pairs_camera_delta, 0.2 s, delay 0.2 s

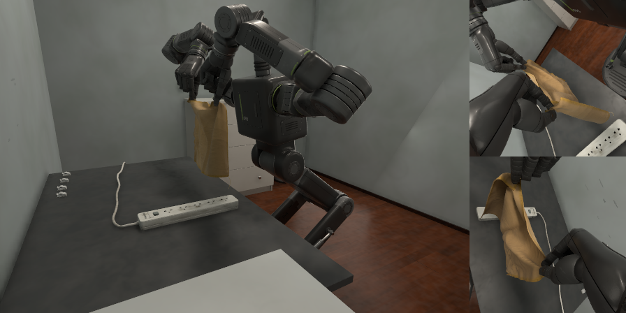R -145 -203 955, -5 91 40, -38 36 -86, 0, tips 15 40 125, 16 53 126, 6 45 63, -10 43 56, -22 42 51. L -55 -159 799, -20 96 21, 27 26 -93, 0, tips 15 -39 124, 17 -53 125, 7 -45 62, -11 -43 56, -22 -42 51. Camera 1118, 0 -96 -26

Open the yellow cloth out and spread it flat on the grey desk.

R: position x=-17 y=-10 z=+71 rotation rx=+2.1 ry=+3.3 rz=+3.1 thumb thumb_x=+4 thumb_y=+33 thumb_z=-16 index index_x=+7 index_y=-32 index_z=-17 middle middle_x=+0 middle_y=-1 middle_z=+1 ring ring_x=+0 ring_y=+0 ring_z=+0 little little_x=+1 little_y=-1 little_z=+1 | L: position x=-20 y=-10 z=+72 rotation rx=+0.8 ry=-0.8 rz=-2.7 thumb thumb_x=+3 thumb_y=-27 thumb_z=-13 index index_x=+5 index_y=+27 index_z=-14 middle middle_x=+0 middle_y=+0 middle_z=+0 ring ring_x=+0 ring_y=+0 ring_z=+0 little little_x=+1 little_y=+0 little_z=+0
